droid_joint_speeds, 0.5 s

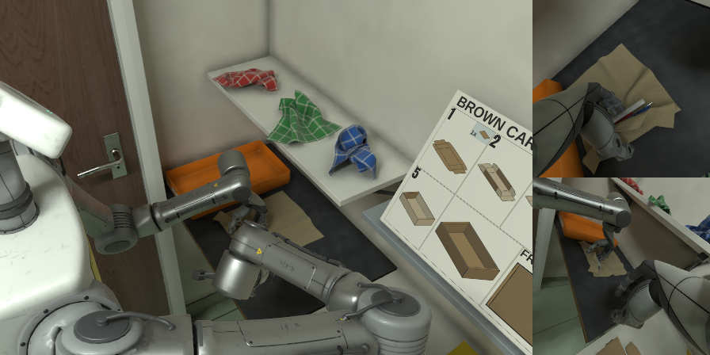R joints 76 36 -89 124 -154 64 -99, 456 46 164, 11 8 -99, 76 63 14, 26, tips 15 29 135, 25 71 135, 7 71 135, -11 72 132. L joints 18 20 -10 95 21 -95 15, 574 323 32, -41 1 -91, -91 2 41, 64, tips 12 -11 134, 25 -91 135, 6 -91 135, -11 -91 131. Torso joints 816. Base. Camera 96 -624 1108, 39 67 -64, 86 -51 -1

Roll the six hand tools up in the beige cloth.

[0.00, 0.00, 0.00, 0.00, 0.00, 0.00, 0.00, 0.75, 0.000, 0.000, 0.000, 0.000, 0.000, 0.000, 0.000, 0.000, 0.000, 0.000, 0.000, 0.000, 0.00, 0.00, 0.00, 0.00, 0.00, 0.00, 0.00, 0.38, 0.000, 0.000, 0.000, -0.003, -0.001, 0.000, 0.002, 0.000, 0.002, 0.000, 0.000, 0.000, 0.000, 0.000, 0.000, 0.000]
